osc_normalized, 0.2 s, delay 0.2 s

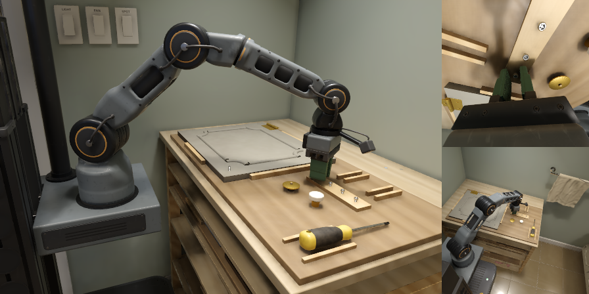R 550 -244 42, -1 1 -100, -84 -54 0, 20. Base. Camera 50 -822 362, 36 87 -33, 93 -37 1

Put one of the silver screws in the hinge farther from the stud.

[0.000, 0.000, 0.000, 0.000, 0.000, 0.000, 1.00, 0.000, 0.000, 0.000]
